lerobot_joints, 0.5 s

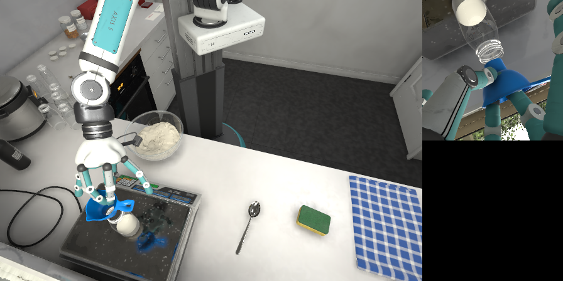R joints 52 45 80 -137 -24 120, 597 -566 273, 58 -28 -77, 68 -35 64, 1, tips 0 -5 146, 89 -29 145, 6 8 148, -6 8 147, -90 -29 145. Torso joints 880. Camera 892 -435 767, -53 27 -81, 47 88 -2
{"j1.pos": 51.6, "j2.pos": 45.1, "j3.pos": 80.1, "j4.pos": -136.6, "j5.pos": -23.6, "j6.pos": 119.8, "grip.pos": 0, "thumb_x.pos": 0.0, "thumb_y.pos": -4.8, "thumb_z.pos": 145.7, "index_x.pos": 88.7, "index_y.pos": -28.9, "index_z.pos": 145.1, "middle_x.pos": 5.7, "middle_y.pos": 8.3, "middle_z.pos": 148.3, "ring_x.pos": -5.8, "ring_y.pos": 8.4, "ring_z.pos": 147.4, "little_x.pos": -89.5, "little_y.pos": -28.9, "little_z.pos": 145.2, "t1.pos": 880.0}

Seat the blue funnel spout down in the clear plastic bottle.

{"j1.pos": 51.5, "j2.pos": 44.8, "j3.pos": 80.6, "j4.pos": -136.4, "j5.pos": -23.4, "j6.pos": 119.7, "grip.pos": 0, "thumb_x.pos": 0.0, "thumb_y.pos": 8.7, "thumb_z.pos": 136.9, "index_x.pos": 89.2, "index_y.pos": -28.5, "index_z.pos": 145.5, "middle_x.pos": -4.2, "middle_y.pos": -2.9, "middle_z.pos": 140.1, "ring_x.pos": 3.0, "ring_y.pos": -1.5, "ring_z.pos": 140.4, "little_x.pos": -89.2, "little_y.pos": -28.7, "little_z.pos": 145.3, "t1.pos": 880.0}
